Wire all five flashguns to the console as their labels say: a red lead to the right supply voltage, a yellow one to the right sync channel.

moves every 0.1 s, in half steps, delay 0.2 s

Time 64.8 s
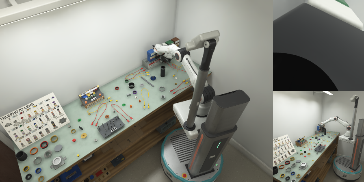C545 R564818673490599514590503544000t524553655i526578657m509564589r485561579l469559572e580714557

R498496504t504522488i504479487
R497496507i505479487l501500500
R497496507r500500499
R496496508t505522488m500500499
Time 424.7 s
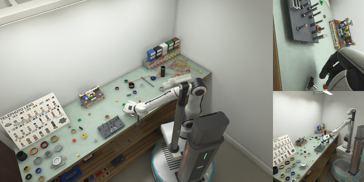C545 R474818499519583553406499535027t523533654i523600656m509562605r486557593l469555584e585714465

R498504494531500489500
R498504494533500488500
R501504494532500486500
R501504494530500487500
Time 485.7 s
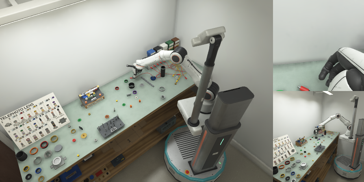C545 R475814617471596501504500600024t523532658i524593657m509562605r486557594l470555585e567697532

Rt500505499
Rt500501500
Rt500499499i500496499m500500499r500500498l500500499
R502498499t500501500i499499500m500500501r500500499l500501500
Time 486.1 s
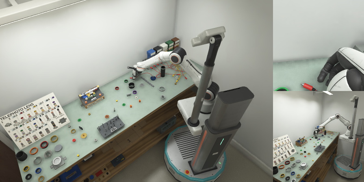C545 R474817617469595501503500600011t524542654i525587656m509562605r486557594l470555585e566698532

Rm500500501l500501500
R494508499500498500500t501506499i501496499m500500498r500501499l500500499
R482524502501494502500t500503500i500500501m499500500r500500501l500499500
R479530502501494502500t500503499i500498499r500500501
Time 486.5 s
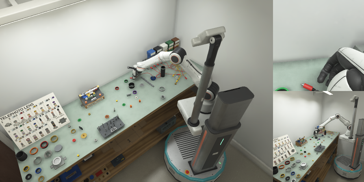C545 R474818617469595501503500600008t524544654i525585656m509562605r486557593l470556584e566699532

R487524499t500501501i500502501m500500502
R493514500i500502500
R499510498
R502506499
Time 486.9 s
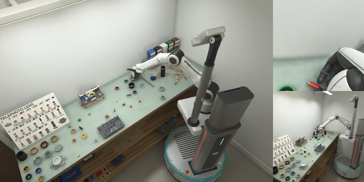C545 R470824617469595500500500600005t525547654i526586656m509562606r486557594l469555584e563704534

hold
Ri499500501
Rt500499501
Rt500499502
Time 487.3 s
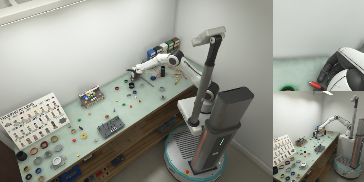C545 R470824617469595500500500600005t525547654i525586656m509562606r486557594l469555584e563704534

Ri499501501
R503504498
R503502498t500504501i501496501
hold
R503502498t500504500i501495500
Rt499503500i500495500
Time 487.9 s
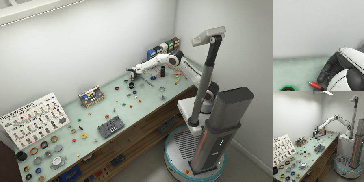C545 R470823617469595500500500600001t525550655i526583657m509562606r486557594l469555584e563704534

Ri500495500
R504500499t500500499i500498499m500500499
Rt501504497i501495496m500500496r500501497l501501497
Rt501508496i502492495m500499495r500500496l501501496
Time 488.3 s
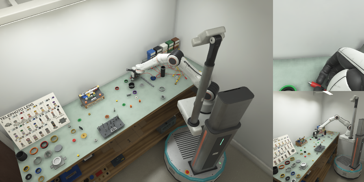C545 R470823617469595500500500600000t525552655i526580657m509562606r486557594l469555584e563704534

Rt501511496i502490495m500500495r500500496
Rt500506498i501493497m500500495r500500496l501501496
R502498499t500503499i500496499m500500496r500500496
Rt500504499m500500496r500501496l501501497
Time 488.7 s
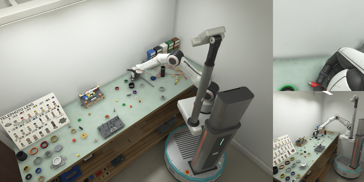C545 R470824617469595500500500600000t525553653i527579656m509561600r486557589l470556580e563704534

Rm500500496r500501496l500501497
Rt500505498i501494497m500500496r500501496l500501497
R502486499t500507497i501493496m500500496r499501496l500501497
R502466499t500508497i501492496m500501497r499501497l500501497
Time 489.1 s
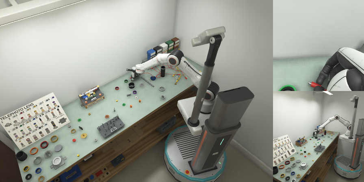C545 R470824617469595500500500600000t525553654i526579656m509562594r486558584l470558576e563704534

R507440503501500502500t501507498i501493497m500501497r499502498
R514422507502502503500t501504499i501496498m500502498r500502498l500501499
R523406513503504505500t501504498i501495497
R528392517504506509500r500502499
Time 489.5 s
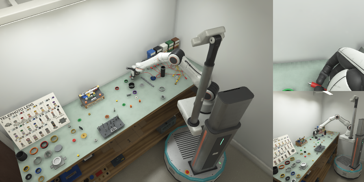C545 R471815618468595501501499600000t524553654i526579657m509563590r486560580l469559573e567698532

R533384521505508511500t500506497i501494497
R537382524505510508500t501507497i502493497
R545388521505510508500t501508497i502492496
R555392521505512508500t501509496i501491495
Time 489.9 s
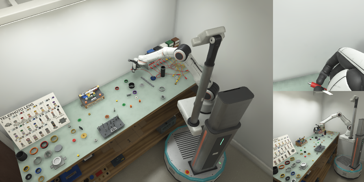C545 R476791622462592507506495600000t524553654i526579656m509564589r486561580l469560572e577686527

R565396522503512508500t501510495i501490494
R571400520503512508500
R579406522504514507500t501511495
R585410521504516507500i502490495
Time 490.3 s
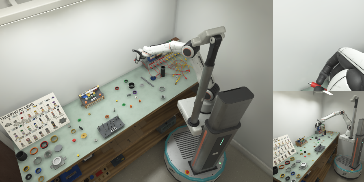C545 R488768628456589513515493599000t525553654i526578656m509564589r486561580l469560572e590676521

R590416520503516508500
R590420517502516506500
R595420517502516506500
R595422517504518507500
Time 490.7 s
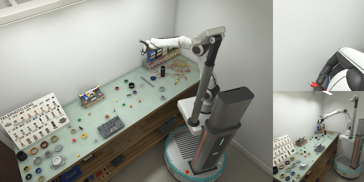C545 R509746633453585522529491595000t524553654i526578656m509564589r486561580l469560572e602669513

R595424521504518507500
R598430522504518507500
R604444527502520506500
R607466532499522503500
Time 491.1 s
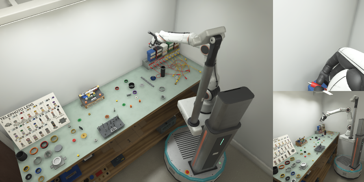C545 R527732637451582530540490591000t524553654i526578656m509564589r486561580l469560572e613665505

R606498541496524501500
R597532546491524497500
R585560549487522494500
R572580548485518495500
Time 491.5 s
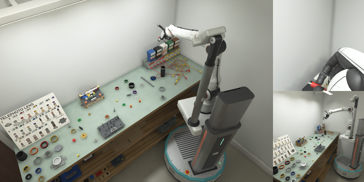C545 R553729646456582536556494582000t524553654i526578656m509564589r486561580l469560572e616665504

R562592548484518494500
R558596545484518494500
R556598545482516495500
R555596543482514495500
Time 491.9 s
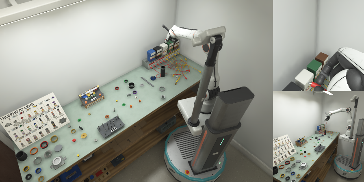C545 R568748656463588531567502575000t524553654i526578656m509564589r486561580l469560572e612668516

R555598543485514495500
R555598543488514496500
R555600543486516497500
R552598543488514496500
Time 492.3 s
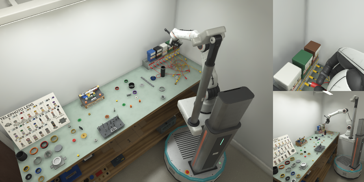C545 R578767664467592523573509568000t524553654i526578656m509564589r486561580l469560572e609675532

R542586539491510497500
R531574532494508499500
R516558525497506499500
R502544518
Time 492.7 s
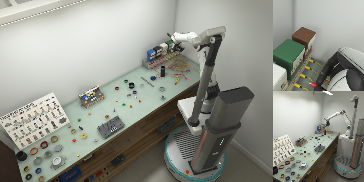C545 R589790674471594517579514559000t524553654i526578656m509564589r486561580l469560572e608685547

R496526512
R498510504t502509496i502491496
Rt501508497i501492497
Rt501505498i500495498
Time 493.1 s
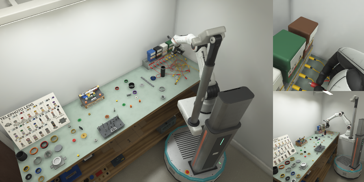C545 R590797677471594516580515558000t524553654i526578656m509564589r486561580l469560572e607690552

hold
hold
hold
R499498498
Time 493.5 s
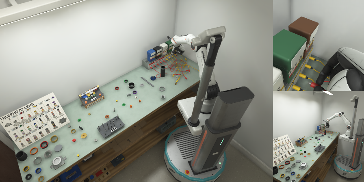C545 R590797677471594517580514558000t525553654i526578657m509564589r486561580l469560572e607690551

hold
hold
R500498500499502498500
R488494515495508496500
R475492528491512494500
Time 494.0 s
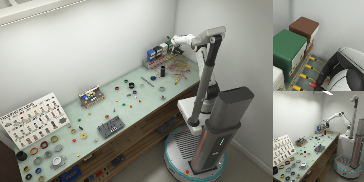C545 R589797677472594517580514558000t525553654i526579657m509564589r486561580l469560572e607690552

R475494531494508494500t501506497i501494497
R480498525t501507496i501493496
R488498518t501508496i501492496
R490496514t502509496i502491495
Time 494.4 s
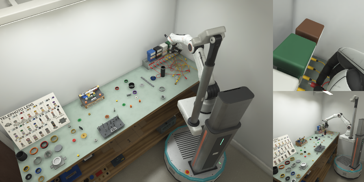C545 R585796683476596514584514552000t525553654i526578657m509564589r486561580l469560572e603698558

R494498509t501506497i501494497
R494498506t501505498i501495498
R496498505
R496496505i501495497
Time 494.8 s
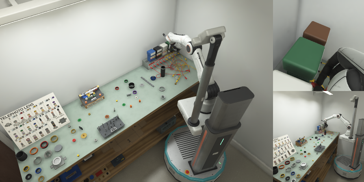C545 R583796686476596514584514552000t525553654i526578657m509564589r486561580l469560572e602701560

Rt501506497i501493496
Rt502508497i502492496
R498498501t502509496
Rt503510496i502490495
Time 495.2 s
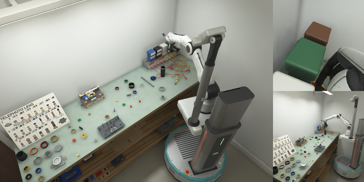C545 R582796686476596514584514552000t524553654i526578657m509564589r486561580l469560572e601702560

Rt503511495i502489494
Rt503513494i502487493
R497496502t504520489i503481488m500500501
Rt505522488i504479487
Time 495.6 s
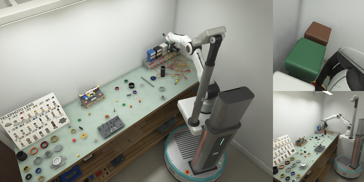C545 R582796686476596514584514552000t524553654i527578657m509564589r486561580l469560572e601702560

R496496505
R494496506m500500499
R494498506t505522488
R493496507
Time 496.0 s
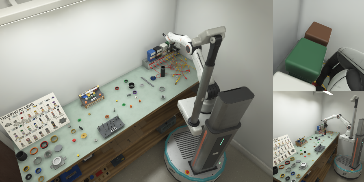C545 R582796687476596514584514552000t523554654i526578657m509564590r486561580l469560572e601702561

R491496508
R489496509
R490496511
R490496511
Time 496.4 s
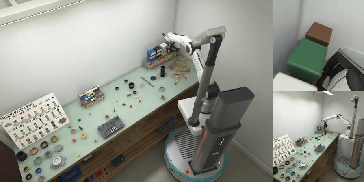C545 R582796687476596514584514552000t522554654i526578657m509564589r486561580l469560572e601703561

R491496508
hold
hold
R499496498
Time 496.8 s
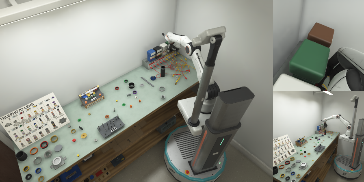C545 R581796688476596514584514552000t522554654i526578657m509564589r486561580l469560572e601704562

R501496494
R501496494
Rt503516491i503483490
R499496498t501506497i501494497
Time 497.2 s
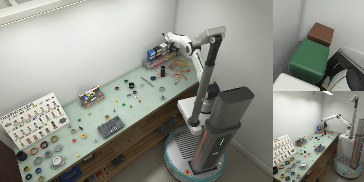C545 R581796688475596515584514553000t523554654i526578657m509564589r486561580l469560572e601703561

Rt499499500i498500500
Rt499498500i496501499
R501494497t500498500i499502499
R508482490t500497500i499502499
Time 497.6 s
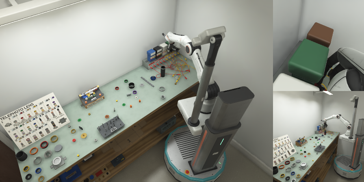C545 R581796688476596514584514552000t523553654i527580658m509564589r486561580l469560572e601703561

R517466479501504502500t500499500
R526456464499516506500i499501500m500500501r500500501l500500501
R528458451495532511500t501498500i499503500m500499507r500500504l500500504
R524482434492546513500t501496500i499504500m500497510r500497508l501497507
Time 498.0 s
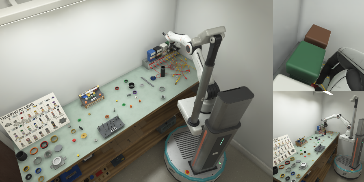C545 R584790684474595516586515548000t523551654i526582657m509564589r486561580l469560573e603697557

R517508420487558513500m500498511r500498505l502495506
R511522419486562512500m500500507r500497507l501498506
R507526423485564510500m499502505r500497505l501499505
R504528426486566507500t501499500m500500503r500498504l500500503
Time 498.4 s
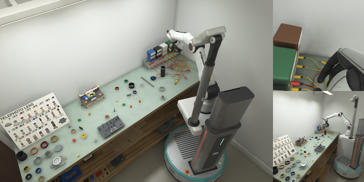C545 R587789670472594521596525515004t524548654i525586657m509561601r486559587l470556580e603691552

R502528430486564504500m500500503r500500503l500500502
R503528431487564502500
R502528434487566499500
R499528433487566494500
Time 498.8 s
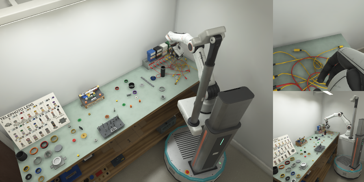C545 R588794655478594526589530466006t524547654i525587657m509561605r486557593l469556584e602692553

R499528433486564493500
R499530433485564491500
R499530433484562487500
R498534432483562482500
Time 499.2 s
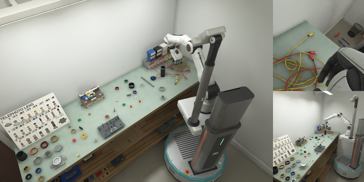C545 R589801639497597524558521421006t525547654i525587657m509562605r486557593l469556584e600697556

R500538431482558480500
R500538438483548482500
R501540447484538487500
R500540464490520492500
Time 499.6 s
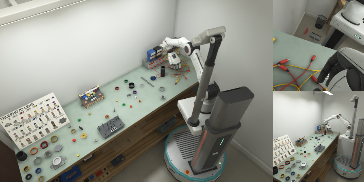C545 R590808626516598511526507404006t525547654i525587657m509562605r486557594l469556584e597704561

R502536482496506498500
R502520492
hold
hold
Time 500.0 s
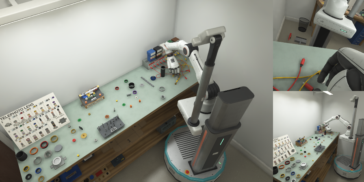C545 R590816619523597503513500401006t525547654i525587657m509562605r486557594l469556584e597708563

R502498499
R503502498
R511514495500496500500
R518526495500492500500
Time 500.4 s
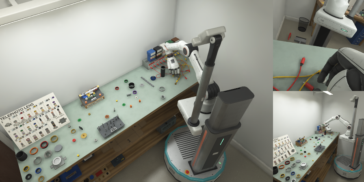C545 R590817619522597503513500401006t525547654i525587657m509562605r486557594l469556584e597708563

R518526498
R512522500500498500500
R507514500
R504510499
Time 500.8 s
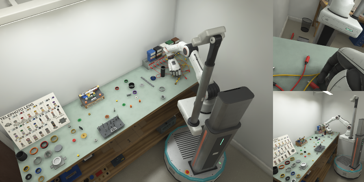C545 R593823619522597503517500401006t525547654i525587657m509562605r486557594l469556584e597709564

hold
hold
Rt500500501
hold
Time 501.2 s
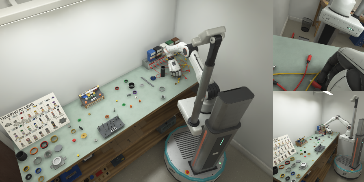C545 R593824619522597504517500401006t525547654i525586656m509562605r486557594l469556584e597710564

hold
Ri500499500
Rt500504500i501495500
hold
R501500497t500504500i501495500
R501500497i500495500
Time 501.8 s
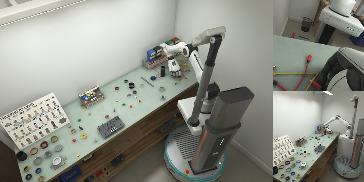C545 R593824619522597504517500401000t525550654i526582656m509562605r486557594l469556584e597710564

Rt500499500i500499500
Rt500503498i500497498m500500498r500500498l501500498
R502502499t500507496i501493495m500499495r500500496l501501496
Rt501509496i502491495r500500496
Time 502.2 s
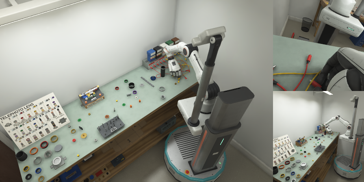C545 R593824619522597504517500401000t525551654i526580656m509562604r486557592l470556583e597710564

Rm500500495r500500496l501501496
R501500497t501509497i501492497m500500495r500500496l501501497
Rt501510497m500500496r500501496l500501497
Rm500500496r500501496l500501497
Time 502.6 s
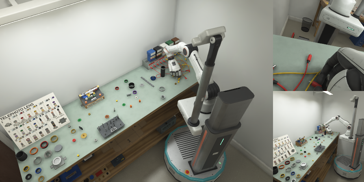C545 R593824619522597504517500401000t525552653i527578655m509561598r486557587l470557579e597710564

Ri502491496m500500496r499501496l500501497
R502502496t502510496m500500496r499501496l500501497
Ri502490495m500501496l500501497
Rr500502498
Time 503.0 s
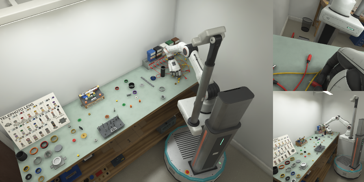C545 R593824619522597504517500401000t524553653i527579656m509561592r486558582l469559575e597710564

Rm500502498r500502498
hold
hold
R502488499
R501468497
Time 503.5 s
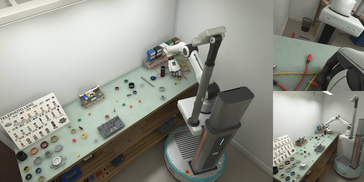C545 R593824619522597504517500401000t524553653i527578656m509564589r486560580l469559573e597710564

R493452500502486503500
R481446500508468509500
R475448509510452512500
R477452523512444514500
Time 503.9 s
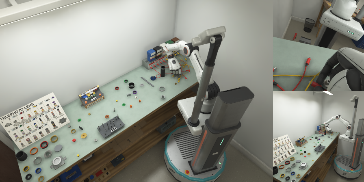C545 R591815620518598509528503404000t524553654i527578656m509564589r486560580l469559573e597703559

R483460533512440514500
R489462538512438514500
R492462539510440512500
R492462539511438510500
